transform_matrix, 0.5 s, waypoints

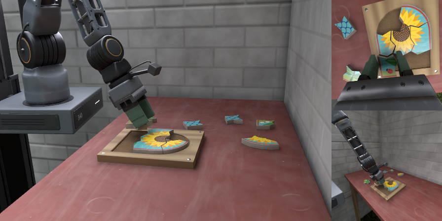R 411 -194 922, 48 -6 -87, -13 -99 0, 46. Camera 563 -967 1176, -12 95 -29, 99 11 -3
matrix: 0.867 -0.126 0.482 0.411 -0.110 -0.992 -0.062 -0.194 0.486 0.001 -0.874 0.922; gripper: 0.046

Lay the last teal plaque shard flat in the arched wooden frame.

matrix: 0.867 -0.126 0.482 0.409 -0.109 -0.992 -0.062 -0.193 0.486 0.001 -0.874 0.917; gripper: 0.036
